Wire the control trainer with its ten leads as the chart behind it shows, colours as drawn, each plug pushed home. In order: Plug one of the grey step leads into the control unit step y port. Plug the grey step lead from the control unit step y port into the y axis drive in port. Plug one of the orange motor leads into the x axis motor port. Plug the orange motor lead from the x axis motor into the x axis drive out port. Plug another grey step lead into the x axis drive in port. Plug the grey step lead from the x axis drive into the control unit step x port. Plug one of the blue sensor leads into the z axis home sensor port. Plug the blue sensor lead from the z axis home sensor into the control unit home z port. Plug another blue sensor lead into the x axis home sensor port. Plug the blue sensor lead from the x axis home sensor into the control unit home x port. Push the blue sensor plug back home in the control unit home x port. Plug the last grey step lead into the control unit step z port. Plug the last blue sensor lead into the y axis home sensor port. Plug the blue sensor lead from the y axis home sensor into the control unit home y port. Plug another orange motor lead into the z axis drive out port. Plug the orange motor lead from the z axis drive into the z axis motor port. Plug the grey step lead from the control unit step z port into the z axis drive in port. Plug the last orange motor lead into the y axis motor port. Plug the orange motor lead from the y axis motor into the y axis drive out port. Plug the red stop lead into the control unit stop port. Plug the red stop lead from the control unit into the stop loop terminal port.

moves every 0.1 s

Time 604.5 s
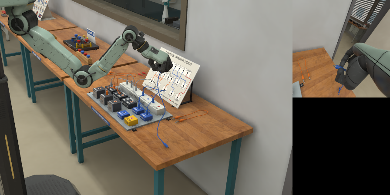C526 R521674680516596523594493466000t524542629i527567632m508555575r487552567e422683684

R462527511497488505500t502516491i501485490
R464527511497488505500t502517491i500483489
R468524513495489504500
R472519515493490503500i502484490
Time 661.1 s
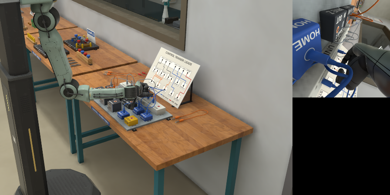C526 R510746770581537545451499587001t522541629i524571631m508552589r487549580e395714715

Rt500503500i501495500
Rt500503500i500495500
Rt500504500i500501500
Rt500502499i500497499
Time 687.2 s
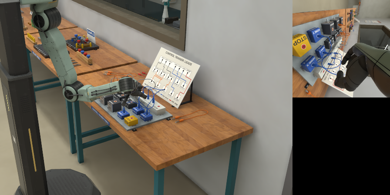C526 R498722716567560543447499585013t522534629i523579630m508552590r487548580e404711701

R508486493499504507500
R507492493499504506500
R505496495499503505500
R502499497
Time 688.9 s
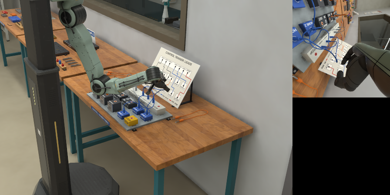C526 R533719733563567538452496587013t522534629i523579630m508552590r487548580e442709719

B536500500
B525500500
B513500500
hold
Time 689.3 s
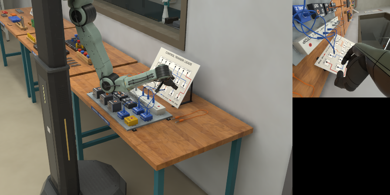C526 R543719740563567538452496587013t522534629i523579630m508552590r487548580e452708725

hold
hold
hold
hold
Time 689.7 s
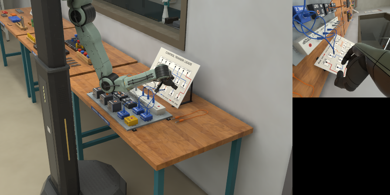C526 R543719739563567538452496587013t522534629i523579630m508552590r487548580e451709725

hold
hold
R501500498500501501500
R504501496499502503500
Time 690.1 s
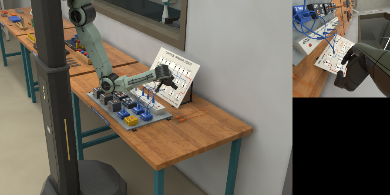C526 R543719739563567538452496587013t522534629i523579630m508552590r487548580e452708725

R508504492499503505500
R511506489498504507500
R514509485497506510500
R517513482497507512500
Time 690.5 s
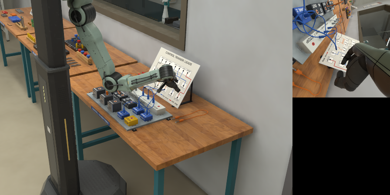C526 R548722734558575532458493591013t522534629i523579630m508552590r487548580e457706722

R518519481497507513500
R518525481496508513500
R516531483496508512500
R514535485496507510500
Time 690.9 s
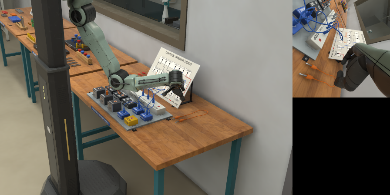C526 R555734725544587523470490595013t522534629i523579630m508552590r487548580e466700719

R511539488497505508500
R509541490498504507500
R506537494498504505500
R503529496498503502500
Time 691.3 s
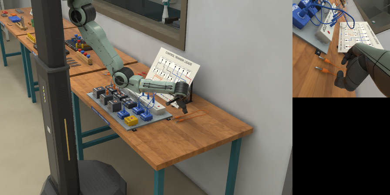C526 R559751721536592518478490597013t522534629i523579630m508552590r487548580e471696716

R501520498498501501500
R500511500
R500505501
R500503500
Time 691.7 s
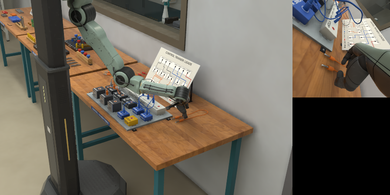C526 R559757720535592516479491597013t522534629i523579630m508552590r487548580e472696716

hold
hold
hold
R500503501
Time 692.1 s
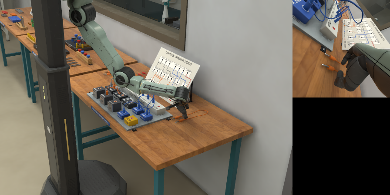C526 R559757720535592516479492597013t522534629i523579630m508552590r487548580e472696716

R500508501
R500513501500499500500
R500515501500498500500
R500515501
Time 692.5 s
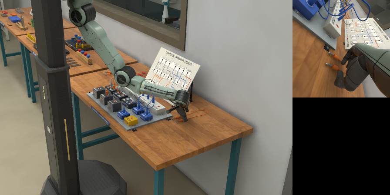C526 R559762721535592516477491597013t522534629i523579630m508552590r487548580e474694716

R500513501
R501511501
R500508501
R500506500
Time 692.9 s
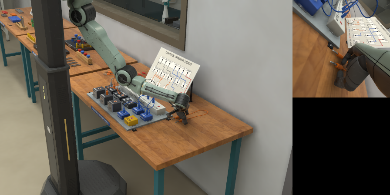C526 R559768721534592516477491597013t522534629i523579630m508552590r487548580e475693715

R500504500
R500503500
hold
Rt500499501
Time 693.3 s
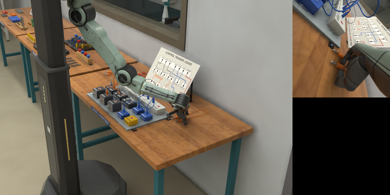C526 R560768721535592516477492597012t522535628i523579630m508552590r487548580e476693715

hold
hold
Rt500498502
hold
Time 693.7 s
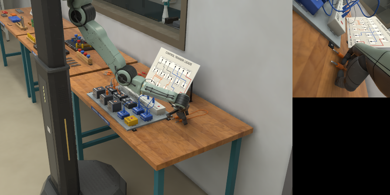C526 R559768721535592516477492597012t522535628i523579630m508552590r487548580e476693715

Rt500502501i500497500
Rt500504501i500495500
hold
Ri501495500
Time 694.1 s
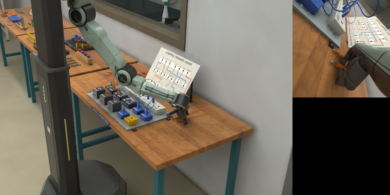C526 R560768721535592516477492597006t521538628i524574631m508552589r487548580e476693715

Ri501495500
R499502501501500500500t501502500i501495500
Ri500495500
Rt501498500i499500500
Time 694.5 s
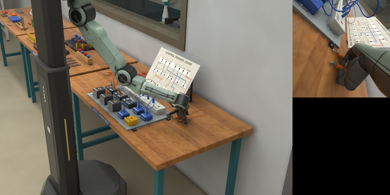C526 R560768721535592517477491597002t522539628i524570631m508552589r487548580e476693715

Rt501500499i500499499m500500499r500500499
Rt501502499i501498499m500500496r500500496
hold
Rt501503500i501496499m500500496r500500496
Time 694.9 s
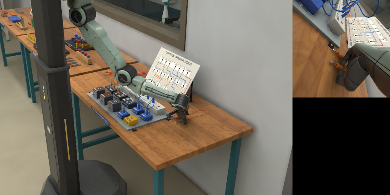C526 R560768721535592517477491597002t522539628i525570630m508552586r487548577e476693715

Rm500500496r500500497
Rm500500496r500500497
Rm500500496r500500497
Rt501506498i501494498m500500497r500501497
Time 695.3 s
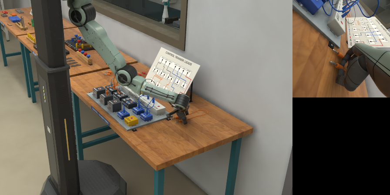C526 R560768721535592517477491597002t522540628i525569630m508552581r487548572e476693715

R499500501t501510497i501491496m500501497
R499498501t501510496i501490495m500501497r500501498
R500495500t501511496i501489495r500501497
R500492500i502489495m500501498
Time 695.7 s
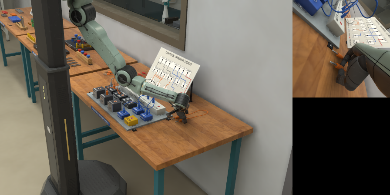C526 R559767721535592517477491597001t522541628i524568630m508553577r487550569e475693715

R500490500r500501498
R500490500r500502499
R500490500
R500491500
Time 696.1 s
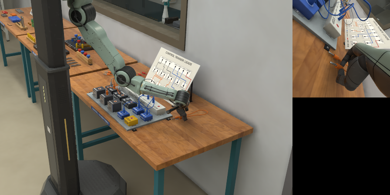C526 R559762721535592517477491597001t521541628i524568631m508554576r487552568e474694716

R500493500
R500496500
R500498500
hold
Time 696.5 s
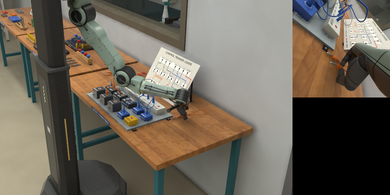C526 R559761721535592517477491597001t521541628i524568631m508554576r487552568e474695716

hold
R500499500500500499500
R499497500499500498500
R499494500498500496500
R498491500497500494500
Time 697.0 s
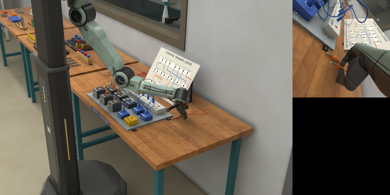C526 R559759721538591515477493597001t521541628i524568631m508554576r487552568e471696717

R498486499496501493500
R497482499496502492500
R496476499495503491500
R494472499494505491500
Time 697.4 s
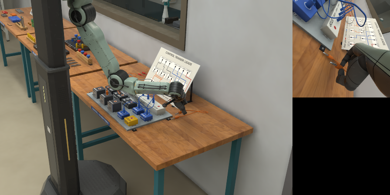C526 R559751720549587508479503598001t521541628i524568631m508554576r487552568e463703720

R494467500493508491500
R493464501494510491500
R493463502495511493500
R493463503496513495500
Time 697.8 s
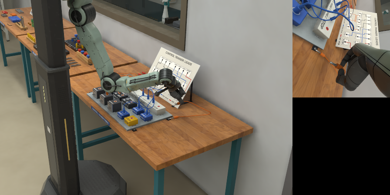C526 R556735719560580492495514599001t521541628i524568631m508554576r487552568e452708726

R493463504497515496500
R494463506498517497500
R495465508500517498500
R495467508502517498500
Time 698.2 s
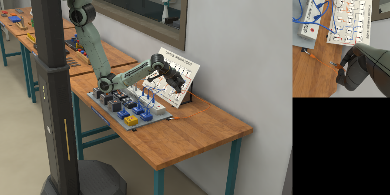C526 R553719721559577475520516597001t521541628i525568631m508554576r487552568e448711730

R496468509504516498500
R497469510505516497500
R499470511505516497500
R500471511506516497500
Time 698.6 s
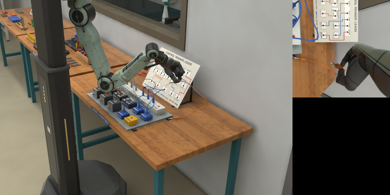C526 R551705725554577466544509589001t521541628i525568631m508554576r487552568e448711732

R501472510507515496500
R501473509508515496500
R502473509509514496500
R503473508509514495500
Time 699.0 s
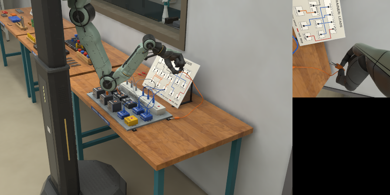C526 R552693729550578464563495577001t521541628i525568631m508554576r487552568e450710734

R504474508510514495500
R504474507510513495500
R504474506510512495500
R504475506511512495500
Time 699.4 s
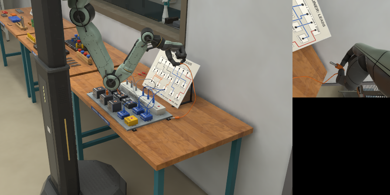C526 R553681732549581466577479561001t521541628i525568631m508554576r487552568e455708736

R504474506511512494500
R503474505511512493500
R503473504511511493500
R504473503512511493500
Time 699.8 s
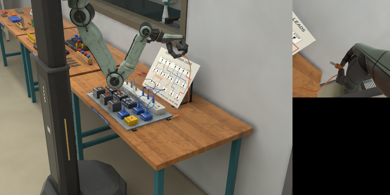C526 R555669735550582472583463541001t521541628i525568631m508554576r487552568e459706738

R504472503512510493500
R504471503511509492500
R503471502511509492500
R502472501511508493500
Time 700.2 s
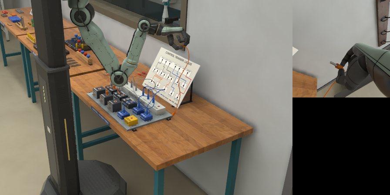C526 R557657736556580479583448520001t521541628i524568631m508554576r487552568e465704739

R502475501509507493500
R502479501507506494500
R502483501506504495500
R501486501505503496500
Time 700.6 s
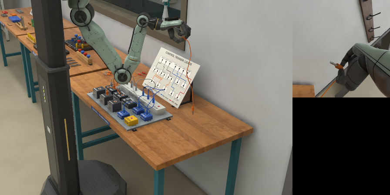C526 R558647737561578484579439506001t521541628i524568631m508554576r487552568e469701740

R500490500503502497500
R500494500501501498500
R500497500500501499500
R500498501
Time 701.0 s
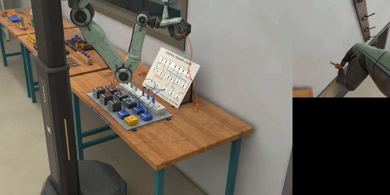C526 R558644737563576484577437502001t521541628i524568631m508554576r487552568e471700741

hold
R500500500
hold
hold
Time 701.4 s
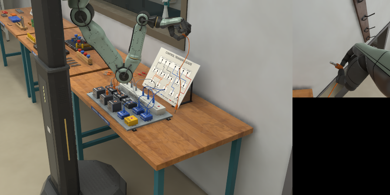C526 R558644737563576484577437502001t521541628i524568631m508554576r487552568e471700741

hold
hold
hold
hold
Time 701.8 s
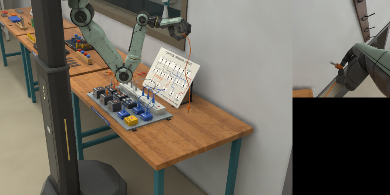C526 R558644737563576484577437502001t521541628i524568631m508554576r487552568e471700741

hold
hold
hold
hold
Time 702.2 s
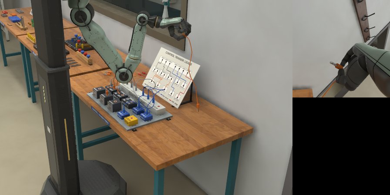C526 R558644737563576484577437502001t521541628i524568631m508554576r487552568e471700741

hold
hold
hold
hold
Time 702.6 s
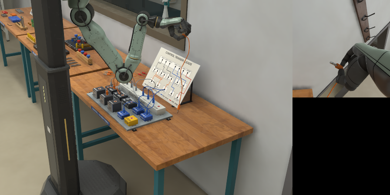C526 R558644737563576484577437502001t521541628i524568631m508554576r487552568e471700741

hold
hold
hold
hold
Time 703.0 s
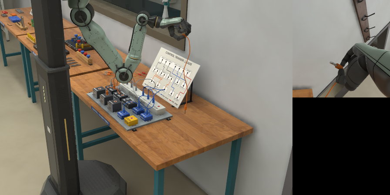C526 R558644737563576484577437502001t521541628i524568631m508554576r487552568e471700741

hold
hold
hold
hold
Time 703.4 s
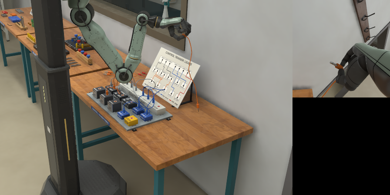C526 R558644737563576484577437502001t521541628i524568631m508554576r487552568e471700741

hold
hold
hold
hold
